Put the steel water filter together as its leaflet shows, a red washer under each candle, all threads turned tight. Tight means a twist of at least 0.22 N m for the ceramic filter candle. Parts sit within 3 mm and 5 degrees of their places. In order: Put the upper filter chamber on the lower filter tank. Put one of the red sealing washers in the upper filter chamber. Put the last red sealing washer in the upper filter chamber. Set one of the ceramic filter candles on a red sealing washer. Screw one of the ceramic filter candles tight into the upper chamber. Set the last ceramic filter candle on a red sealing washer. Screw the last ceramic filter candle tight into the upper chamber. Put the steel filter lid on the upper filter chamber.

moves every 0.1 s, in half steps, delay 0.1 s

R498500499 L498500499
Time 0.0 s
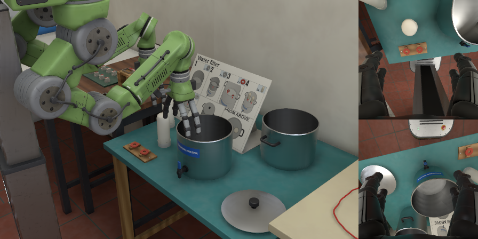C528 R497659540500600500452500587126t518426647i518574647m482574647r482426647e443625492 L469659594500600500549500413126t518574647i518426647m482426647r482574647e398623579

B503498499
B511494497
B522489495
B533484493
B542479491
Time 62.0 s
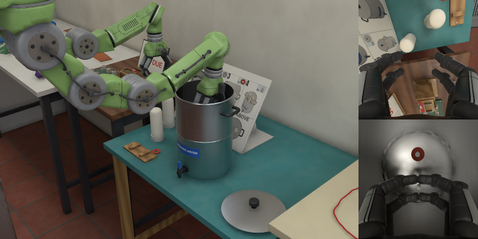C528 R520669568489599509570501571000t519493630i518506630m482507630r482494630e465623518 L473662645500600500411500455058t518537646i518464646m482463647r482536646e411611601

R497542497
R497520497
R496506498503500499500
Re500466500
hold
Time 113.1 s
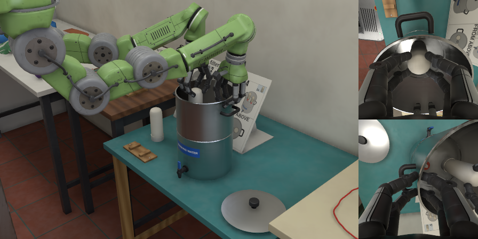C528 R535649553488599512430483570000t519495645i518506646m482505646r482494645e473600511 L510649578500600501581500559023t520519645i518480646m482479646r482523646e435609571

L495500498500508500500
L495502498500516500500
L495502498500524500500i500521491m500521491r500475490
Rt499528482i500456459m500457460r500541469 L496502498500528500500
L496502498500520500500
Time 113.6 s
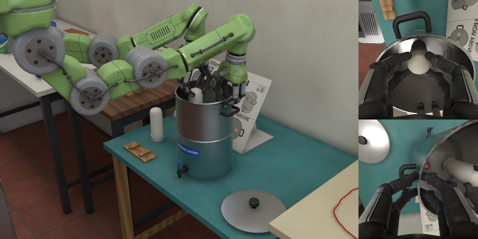C528 R534649553488599512430483570000t519495645i518506646m482505646r482494645e473600511 L509649578500600500586500550023t520519645i518480646m482480646r482523646e435609571

hold
L495502498500504500500
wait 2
Rt500522487i500463471m500464472r500533478 Lt499490496m500520492r500476491
Rt500508497i500485493m500486493r500513495 L495500498t499494498i500514495m500514495r500482494
Rt500499500i500501500m500501500r500500501 L496496498t499503501i500502499m500501499r500495498
Rt500499500r500499500 L496494498t499509502i500493501m500493501r500503500
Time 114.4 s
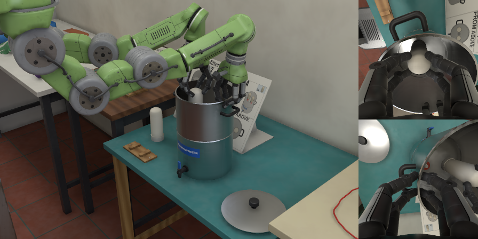C528 R534649553488599512430483570000t519494646i518506646m482505646r482493646e473600511 L510649578500600501590500543023t521519645i518480646m482480645r482523646e435608571

R495492502t500499499i500502499m500502499r500499499 L495490498t499510502i500491501m500491501r500505500
R496490500t500499499m500502500r500499499 L494486499t498509502i500491501m500491502r500506501
R496478498t500495499i500506500m500506500r500496499 L493474501t498503500i500495500m500496500
R499462497500496500500t500487500i500512501m500512501r500488500 L493462506500498500500i500499500m500499500r500501500
R490444507501486498500t500482501i500517501m500517501r500483500 L484450517498486499500
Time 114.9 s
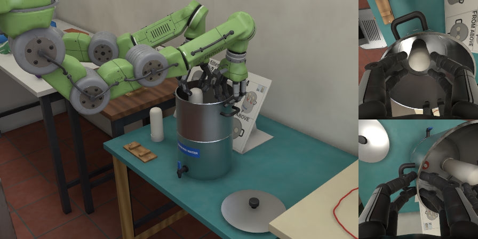C528 R535647553487598512430482569003t519490646i518509646m482509646r482489646e474599511 L509646578500600501591500542042t519529647i518471647m482472647r482528647e436606571

R477432522502472495500t500481501i500519501m500520501r500481501 L468446536500472500500t500499500
R453444551504450491500t500483500i500519500m500520500r500482500 L447462559500454500500
R431462574503430488500t500490500 L432480579500438500500
R421478587503422488500e466500546 L425494589499428502500
R420484589503422488500m500503500 L425502589499428502500
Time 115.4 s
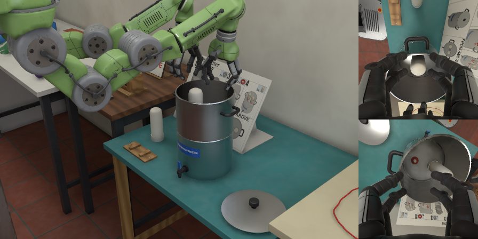C528 R526633563489599511409486539053t519465646i518534647m482534647r482466647e469590516 L500636590501600500572499569040t518528647i518472647m482472646r482528646e428602577

R424494586502422490500 L428508586499428502500
R423502584502422490500e467506549 L428510586501426503500
R424510582502426490500 L429510584501428503500
R424522580501428492500 L429512584499428502500
R426534576501432494500 L428512586499428502500
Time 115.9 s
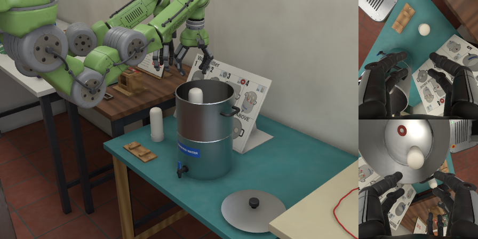C528 R506633586494600506405496468057t519464646i518537647m482537647r482463646e458591528 L481637613501600500513500599040t518528647i518472647m482472646r482528646e414603586

R428546573501436494500 L428512586501428503500
R431562565501438494500 L429512584501428503500
R436572559502442495500 L432510583500428500500
R444582552502446496500 L433510580500430500500
R449586545502450496500 L436512574501434503500
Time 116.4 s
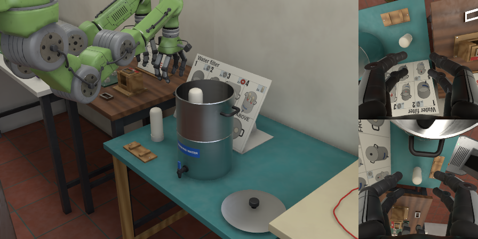C528 R487647606497600502441500419057t519464646i518537647m482537647r482463646e449597539 L462641637501600499448501585040t518528647i518472647m482472646r482528646e403606595

R453590540500454496500 L444510565501442503500
R458588536500456496500 L454506554502452501500
R465580530502460496500 L464504541502464501500
R470566524503468499500 L474502528502476501500
R477548516503476499500 L486500511502488501500
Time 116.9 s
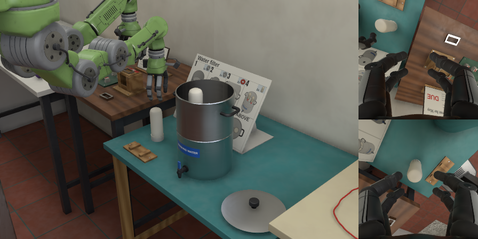C528 R475671617499600499481499402057t519464646i518537647m482537647r482463646e443604547 L448644654500600499413500550040t518528647i518472647m482472646r482528646e398609602

R486534511501484498500
R494518504503492499500e499512508 L500498496500500500500
R498504499503498499500e500512500
hold
hold
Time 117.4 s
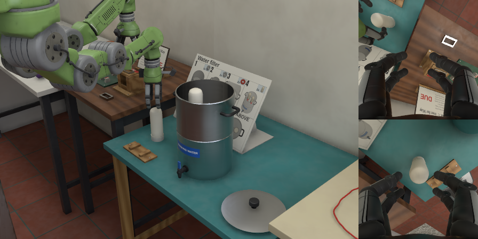C528 R471679621500600499495499400057t519464646i518537647m482537647r482463646e442607550 L446644656500600499411500545040t518528647i518472647m482472646r482528646e397609603

hold
hold
R500498496 L501498494
R501500492 L503498493
hold
hold
